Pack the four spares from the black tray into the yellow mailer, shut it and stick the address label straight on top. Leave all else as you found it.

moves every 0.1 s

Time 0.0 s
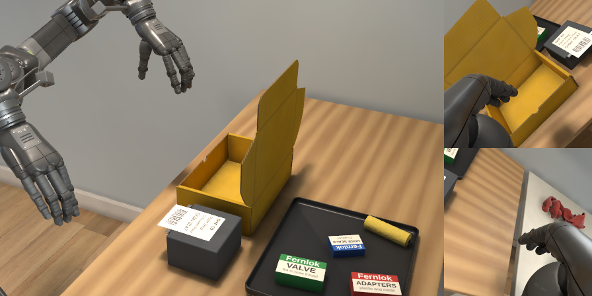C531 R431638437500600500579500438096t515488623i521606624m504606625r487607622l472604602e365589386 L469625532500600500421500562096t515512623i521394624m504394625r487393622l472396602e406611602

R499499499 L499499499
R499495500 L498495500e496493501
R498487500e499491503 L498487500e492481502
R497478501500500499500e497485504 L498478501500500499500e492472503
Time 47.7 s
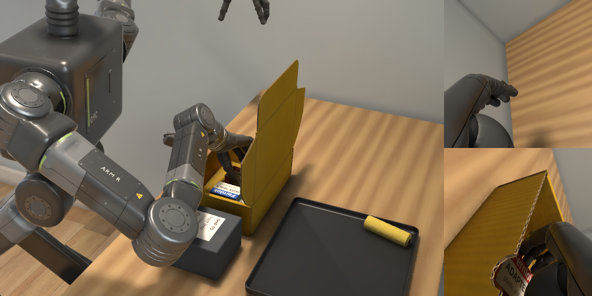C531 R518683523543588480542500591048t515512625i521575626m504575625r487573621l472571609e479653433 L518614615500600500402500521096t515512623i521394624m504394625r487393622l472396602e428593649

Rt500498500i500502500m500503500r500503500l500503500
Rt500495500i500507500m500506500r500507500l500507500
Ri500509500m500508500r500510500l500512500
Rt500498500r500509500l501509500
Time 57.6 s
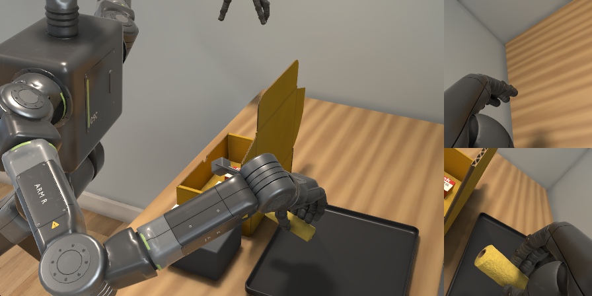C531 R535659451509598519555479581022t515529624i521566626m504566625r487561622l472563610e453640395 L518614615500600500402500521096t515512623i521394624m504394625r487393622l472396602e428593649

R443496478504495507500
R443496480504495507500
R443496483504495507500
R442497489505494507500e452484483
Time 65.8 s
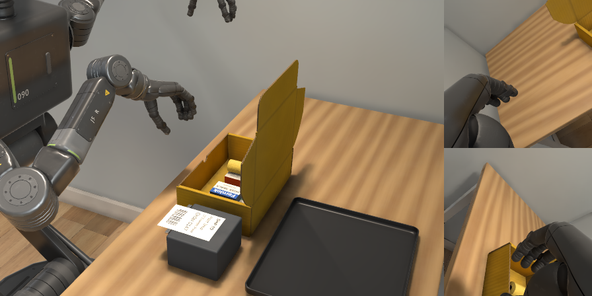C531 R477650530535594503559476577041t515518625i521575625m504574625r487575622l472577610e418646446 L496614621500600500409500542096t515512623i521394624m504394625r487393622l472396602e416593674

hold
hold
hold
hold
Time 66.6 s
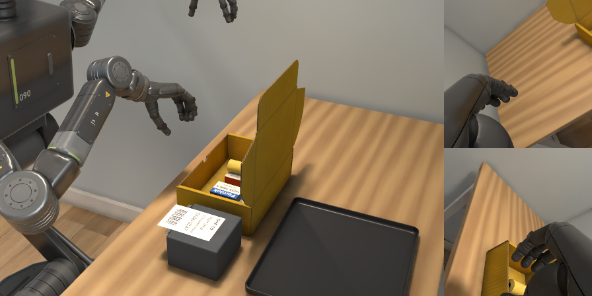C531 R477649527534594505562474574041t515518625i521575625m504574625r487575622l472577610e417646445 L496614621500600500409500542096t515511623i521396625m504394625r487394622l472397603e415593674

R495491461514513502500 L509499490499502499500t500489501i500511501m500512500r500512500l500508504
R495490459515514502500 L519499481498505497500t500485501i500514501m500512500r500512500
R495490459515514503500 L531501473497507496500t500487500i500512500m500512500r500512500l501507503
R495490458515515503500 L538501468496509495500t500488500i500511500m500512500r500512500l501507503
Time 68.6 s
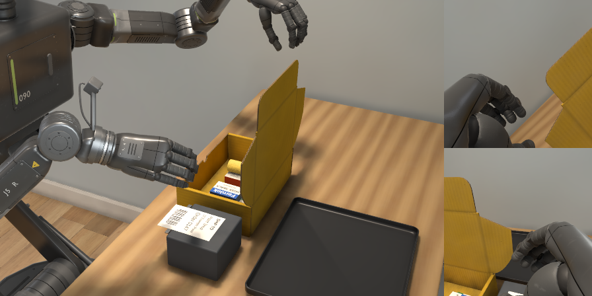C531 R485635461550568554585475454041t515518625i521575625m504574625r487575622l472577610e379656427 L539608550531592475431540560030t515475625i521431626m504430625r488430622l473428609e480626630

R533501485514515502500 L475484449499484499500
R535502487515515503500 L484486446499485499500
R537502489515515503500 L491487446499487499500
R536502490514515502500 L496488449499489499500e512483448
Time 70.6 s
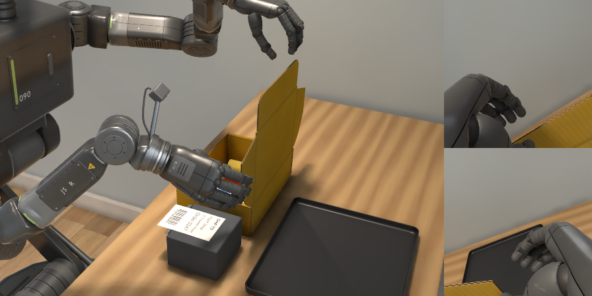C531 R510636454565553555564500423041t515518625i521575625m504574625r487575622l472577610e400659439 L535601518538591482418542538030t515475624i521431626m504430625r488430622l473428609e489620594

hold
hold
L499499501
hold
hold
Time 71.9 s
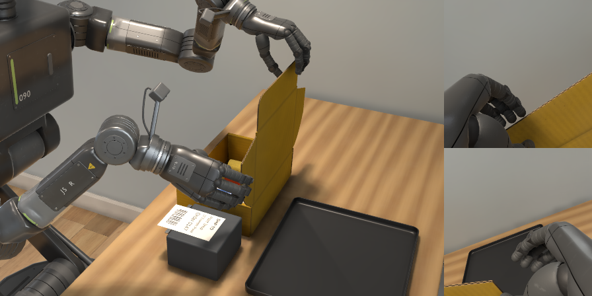C531 R510636454565553555564500424041t515518625i521575625m504574625r487575622l472577610e400659439 L539611516539591482418542539030t515475624i521431626m504430625r488430622l473428609e488629593

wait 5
L498498500
hold
hold
hold
Lt500497500i500503500m500502500r500503500l500503500
Lt500495500i500506500m500504500r500505500l500505500
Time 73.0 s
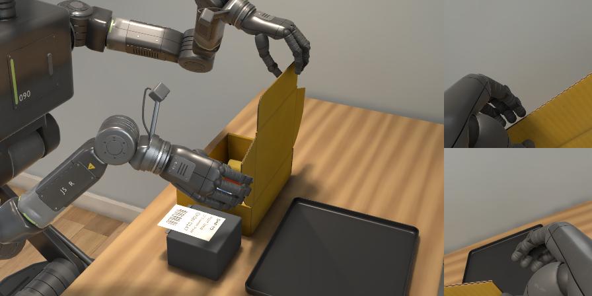C531 R510636454565553555564500424041t515518625i521575625m504574625r487575622l472577610e400659439 L539611516539591482418542539029t515475624i521431626m504431625r488431622l472429609e488629593

Lt500495500m500504500r500505500l500505500
L499498501t500495500i500506500m500504500r500505500l500505500
Lt500496500i500506500m500504500r500505500l500505500
Lt500496500i500506500m500504500r500505500l500505500
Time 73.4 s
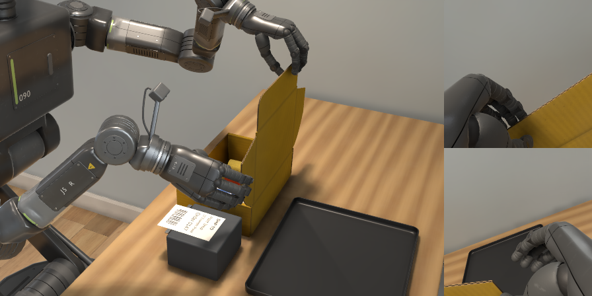C531 R510636454565553555564500424041t515518625i521575625m504574625r487575622l472577610e400659439 L539611516539591482418542539016t515469625i521439626m504436625r488437622l472435609e488629593

Lt500496500i500506500m500504500r500505500l500505500
Lt500495500i500506500m500504500r500505500l500505500
Lt500495500i500506500m500504500r500505500l500505500
Lt500495500i500505499m500505500r500505500l500505500
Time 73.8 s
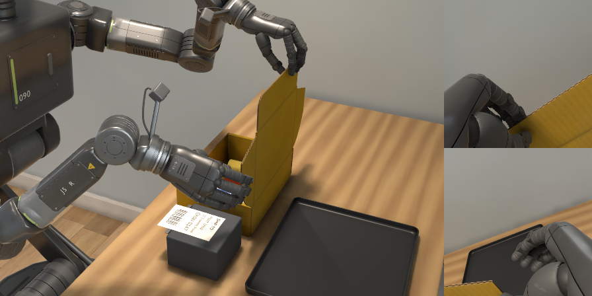C531 R510636454565553555564500424041t515518625i521575625m504574625r487575622l472577610e400659439 L539611516539591482418542539005t515463625i521446626m504441625r488444622l472442609e488629593

Lt500499500i500503499m500505500r500505500l500505500
Lt500500499m500505500r500501500
Lm500505500r500500499
Lt500493498i500503499m500500499r500502499l501504500
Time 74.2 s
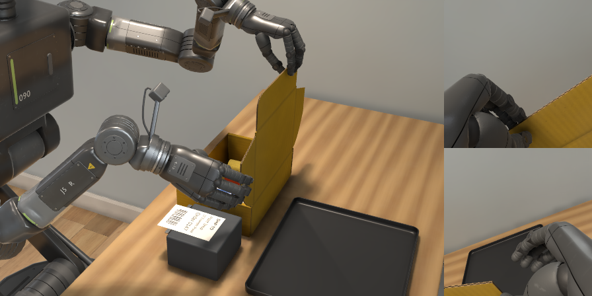C531 R510636454565553555564500424041t515518625i521575625m504574625r487575622l472577610e400659439 L539611516539591482418542539002t515464625i521447626m504447625r487446622l472446609e488629593

Lt501484496i499507498m500501499
Lt502477492i499510496m500503498r501503499
Lt502477491i499512495m500504498r501504498
Lt502477491i499513495m500505498
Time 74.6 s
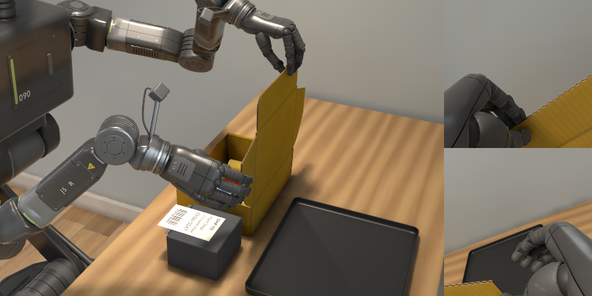C531 R510636454565553555564500424041t515518625i521575625m504574625r487575622l472577610e400659439 L539611516539591483418542539000t515462624i521448626m504447625r488446622l472448610e488629593

hold
Lt502478491
L498499501
L491501504498499497500
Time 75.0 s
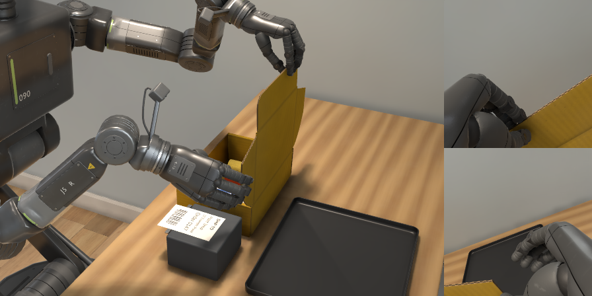C531 R510636454565553555564500424041t515518625i521575625m504574625r487575622l472577610e400659439 L538610517539591483418542539000t515462625i522448626m504447625r488446622l472448610e488629593

L483503508496499494500
L477506511495500491500
L475510512494500489500
L476515512494500488500
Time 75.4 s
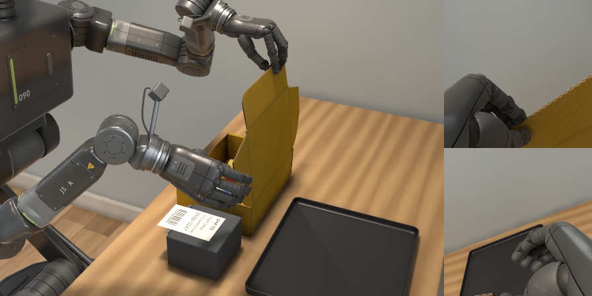C531 R510636454565553555564500424041t515518625i521575625m504574625r487575622l472577610e400659439 L530612520551583477425556536000t515461624i522448626m504447625r488446622l472448610e486635599

L479521510493500488500
L483528509493500487500
L487535506493500487500
L493542503493500488500
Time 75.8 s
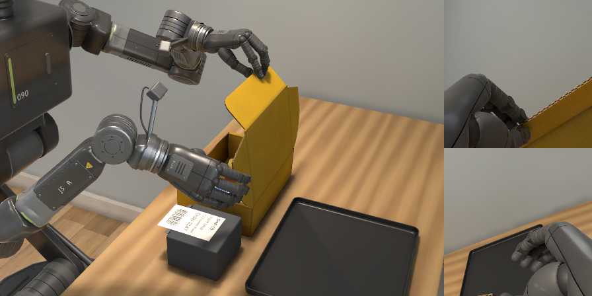C531 R510636454565553555564500424041t515518625i521575625m504574625r487575622l472577610e400659439 L523618524566569470438572530000t516460624i522448626m504447625r488448621l472450609e480646609

L498541501493500488500t502479491m501504498r500502499l501501500
L501537500493500487500
L503536498493500488500r500499501
L508537496494501489500e476527512
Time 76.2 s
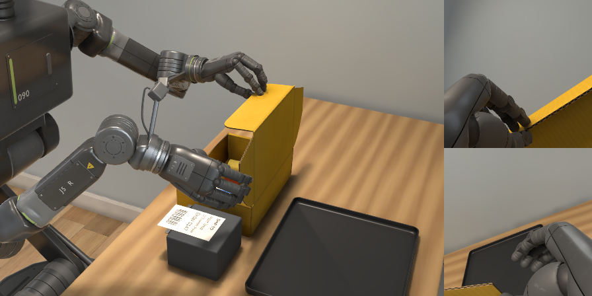C531 R510636454565553555564500424041t515518625i521575625m504574625r487575622l472577610e400659439 L524628524579550464454586521005t516464625i522446627m504443625r488447622l473451609e470660617

L510533495495501491500r500502499e480522506
L508525495498501495500e488513503
L505516497
hold
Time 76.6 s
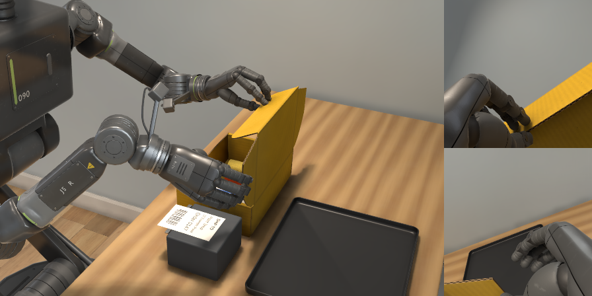C531 R510636454565553555564500424041t515518625i521575625m504574625r487575622l472577610e400659439 L526633523583540462464591518008t516466626i522444627m504440626r487447621l473451609e465666618

Lm500511496r501501500
hold
Rt500503500i500499500r500497500l500497500 Lt501486496i499509497m500506498
Rt500508499i500497500m500499500 Lt501500500i501500500m501500500r499500500
Rt500503500l501500500 Lt500501500i500499500m501499500r499499500l500499500
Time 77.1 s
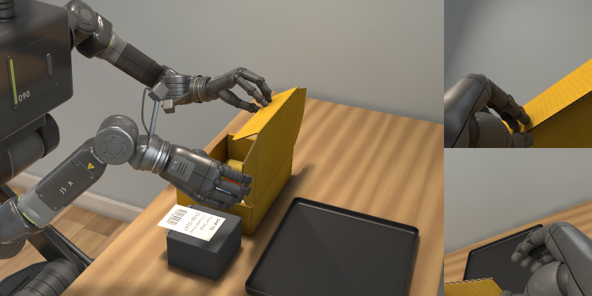C531 R510636454565553555564500424036t515523624i521573625m504574625r487573622l472575610e400659439 L526635523582542462462591518012t516467626i523442628m504439627r487447621l473451609e464666618

Rt500504499l501499500 L501505499501500503500t500501500i500499500m500499500r499498500l500498500
Rt500498500m500498500 Lt500502499i499500499m500499499r500497500l500497500
Lt500502499i500499499m500499499r500496500l500496500
Lt500506499i499491498m500493499r500491500l499489500
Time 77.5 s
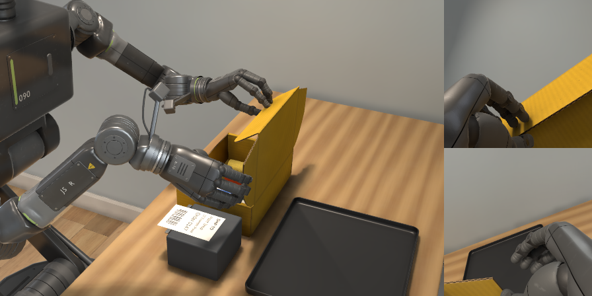C531 R510636454565553555564500424035t515522624i521572625m504572625r487572622l473574610e400659439 L526635522582543462461590518017t516469625i522438627m504436626r487443621l473447609e465666618

Lt499509499i499486497m500487499r501491500l500484500
Lt499509499i499486496m500485498r500487500l500484500
Li499492498m500491499r500490500
Li500500501m500500501r500492500l500492500
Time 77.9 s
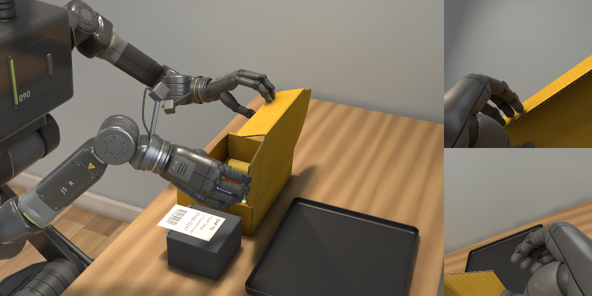C531 R510636454565553555564500424035t515522624i521572625m504572625r487572622l473574610e400659439 L526636522582544462460590519041t515478624i521424624m504422624r487427621l472430609e465666618

Li500504502m500506501r501496500
Li500505501
Li500504500m500506499r500501500
Lt500499500i500503500m500505499r500502500
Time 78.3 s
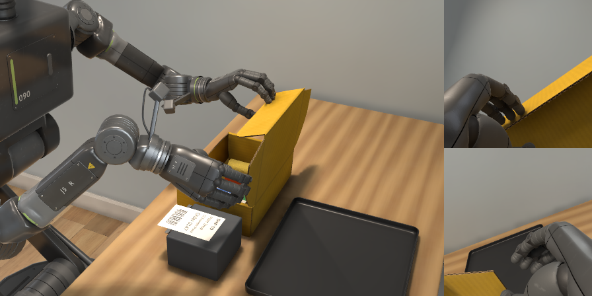C531 R510636454565553555564500424035t515522624i521572625m504572625r487572622l473574610e400659439 L526635522582544462461590519037t515479624i521428625m504426625r488426621l472425609e465666618

hold
L494497503i500502500m500504499
L484491508m500504500r500501500
L478486515499500502500
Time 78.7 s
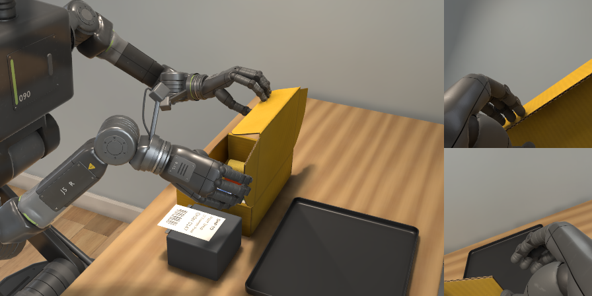C531 R510636454565553555564500424035t515522624i521572625m504572625r487572622l473574610e400659439 L523634524581544462460590519034t515478624i521429625m504429625r488427621l472425609e464665619

L480484523497501506500
L490487528495501510500
L502492529493502514500i500499500e500482529
L510496529491503517500e499479531
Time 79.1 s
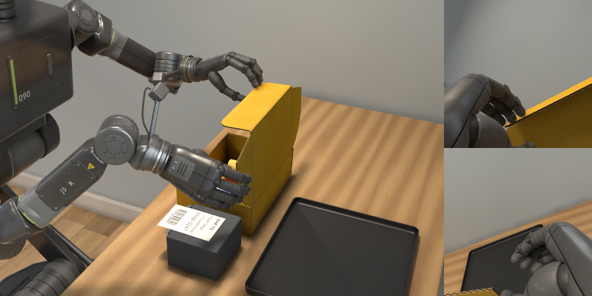C531 R510636454565553555564500424035t515522624i521572625m504572625r487572622l473574610e400659439 L520630534573552456448584513034t515478624i521429625m504430626r488428621l472425609e464662628

L513497530490503518500m500501499e497478533
L514498530490503518500i500499500m500500499e494478533
L515498531490503517500e493475534
L516499530491503517500m500498501e492473532
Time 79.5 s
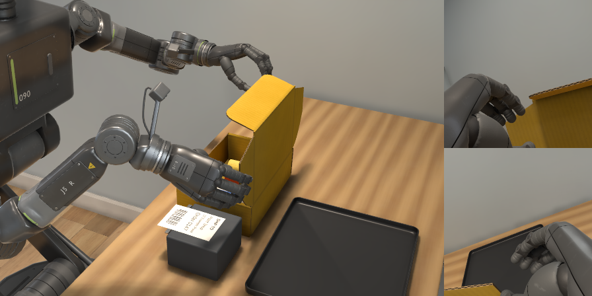C531 R510636454565553555564500424035t515522624i521572625m504572625r487572622l473574610e400659439 L525630546558561446430571505034t515478624i521428625m504430625r488428621l472425609e461652641

L518500528491503518500e492473530
L519499524490503518500e493474523
L520500521490503518500
L520501517490503518500
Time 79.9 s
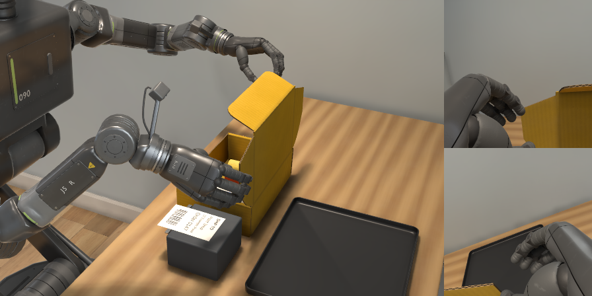C531 R510636454565553555564500424035t515522624i521572625m504572625r487572622l473574610e400659439 L532631555540565435415552500035t515478624i521428625m504428626r488428621l472425609e459642651

L522502513491503517500
L524503509491502517500
L525504505491502517500
L526505500490503518500
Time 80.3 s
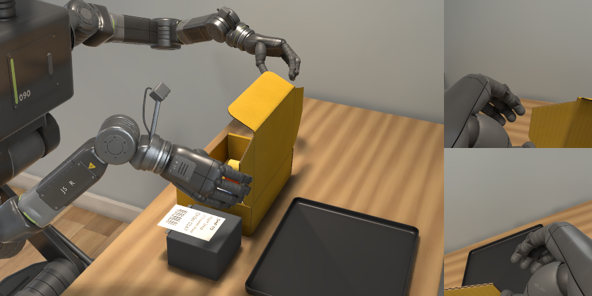C531 R511636454565553555564500424035t515522624i521572625m504572625r487572622l473574610e400659439 L542632558522563426405531498035t515478624i521428625m504428626r488428621l472425609e461638651

L529505496490503518500
R500500503 L529507492491503518500
R502502510 L528507490491502518500
R504504516500500499500 L520508485492502515500
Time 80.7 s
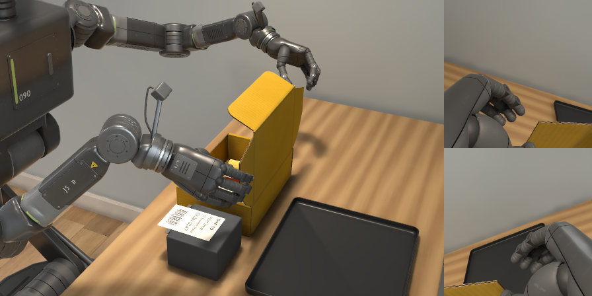C531 R511637456565553555564500424035t515522624i521572625m504572625r487572622l473574610e401659440 L553635555504556417400506499035t515478624i521428625m504428626r488428621l472425609e468640642

R505504518 L508509477495501509500
R505504518 L497509474498501503500
R505503517 L491506476499500500500
R504502513 L491503484
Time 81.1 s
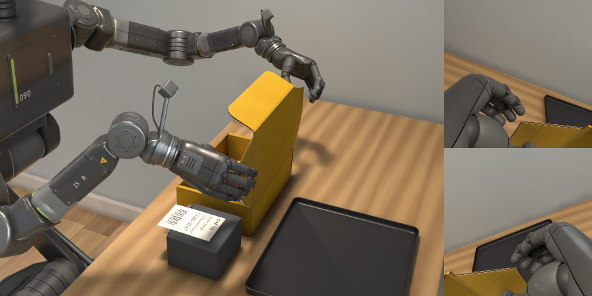C531 R514639463565553555564500423035t515522624i521572625m504572625r487572622l473574610e403661444 L552638545500553415400501500035t515478624i521428625m504428626r488428621l472425609e472643635

L494501491
L497499497
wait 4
R498499499 L499499500
hold
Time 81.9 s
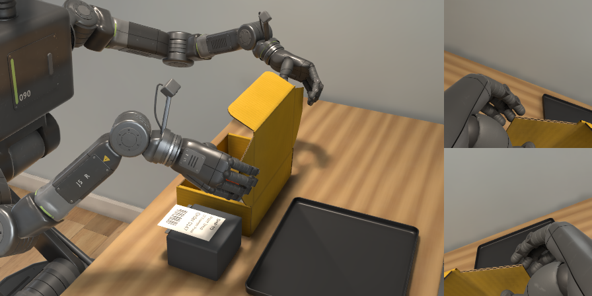C531 R514639464565553555564500423035t515522624i521572625m504572625r487572622l473574610e404662445 L552639544501553415400501500035t515478624i521428625m504428626r488428621l472425609e472644634

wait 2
Rt500504500i500495500m500496500r500495500l500497500 Lt500496501i500505500m500506500r500505500l500505500
R499499499499500499500
Rt500504500i500495500m500496500r500495500l500497500 Lt500496500i500505500m500506499r500505500l500505500
Rt500504500i500494500m500496500r500495500l500496500 Lt500494500i500505500m500506500r500505500l500505500
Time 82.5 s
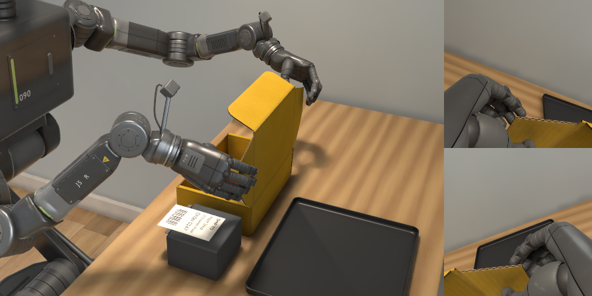C531 R514639464566553554564499423027t515526624i521567625m504568625r487568622l473571610e404662445 L552639544501553415400501500026t515474625i521433625m504434626r488433621l472430609e472644634

Rt500504500i500495500m500496500r500495500l500496500 L498498500t500494500i500505500m500505500r500504500l500505500
Rt500504500i500494500m500496500r500495500l500495499 L498498500500500499500t500495500i500505500m500505500r500505500l501506500
Rt500504500i500494500m500496500r500495500l500494499 Lt500495500i500506500m500506500r500505500l501506500
Rt500504500i500494500m500496500r500495500l500495500 Lt500494500i500506500m500506500r500505500l500506500
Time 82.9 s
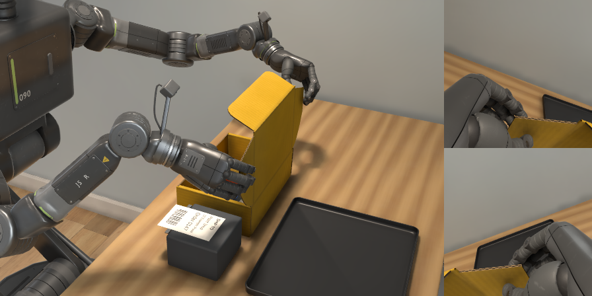C531 R514639464566553554564499423016t515530624i521560626m504563625r487561622l473565609e404662445 L551639544501553415400502500013t515468625i521439626m504441626r488439621l473437609e471644635

R499498499t500504500i500494499m500496500r500494500l500496500 L498498499i500506500m500506500r500505500l500506500
R498498500t499504500i500494499m500496500r500494500l500496500 L497499499499499500500t500494500i500506500m500506500r499500500l500506500
R496499502500502500500t499504500i500495500m500496500r501500500l500495500 L495499500500497500500t500499500i500506500m500501500r500499500l500506500
R493500504500506500500t500499500i500496500m500496500l500495500 L492500501501494500500t500495498i500502499m500502499r500501500l500506500
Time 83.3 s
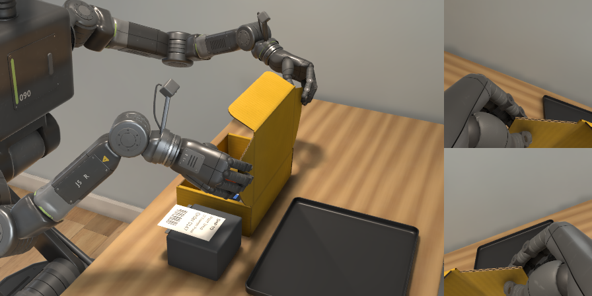C531 R514639464566553554564498423007t515534625i521553625m504558625r487557623l472560609e404662445 L551639545502552415400502498003t515464625i521446626m504445627r487440622l472445610e471644635

R491500506499509501500m500496500l500495500 L488500501502491500500t501489496i500504497m500504497
R490499508499510501500m500495500r500499499l500495500e503505506 L486500501502490500500t501483494i499506497m501506497r500503499
R489499509499511502500m500495500 L485499500502488500500t502483493i499506497m501507496r500504498e496502505
R489499510499513502500t500505499i500499500m500500499l500497500 L484499500502487501500t502484494
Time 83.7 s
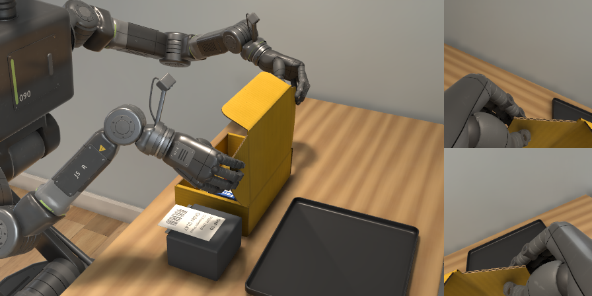C531 R511639466572554544553498415005t515532625i521551625m504553626r488559622l472554609e404664448 L547639545514555417401502485000t515461624i520449624m504445626r487440622l472449610e469645638

R490499513499514502500t501511498i500496499m500500499r500498499l500496500 L483499498502487501500m500508496l500501500
R492499514499513502500t502516495i500493497m500498498r500497499 L483499496502487501500
R493499515500513503500t503515494i499492496m501494497r500495498 L483499493502487501500i500506498r501504499
R495499516500513503500t503513496i499490496m501492497e517495512 L484499491502487501500
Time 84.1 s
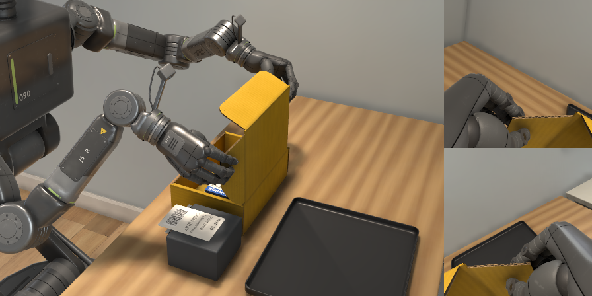C531 R508639470577557529537498407000t514538623i521550625m504555625r487560622l472550609e408665454 L542639545528557423406502467000t515460624i520448624m504445625r487441621l472450610e469647636

R496500518500513502500t503512496r501495498l500499500e517490508 L484500490502487501500
R498500519499513502500m500493497r501497499e518490510 L484500489502487501500t501487495i500509496r500501500
R498501519499513501500i499489495 L484501488501488501500
R499501519499512501500 L485502488501488500500i499510496m500504499
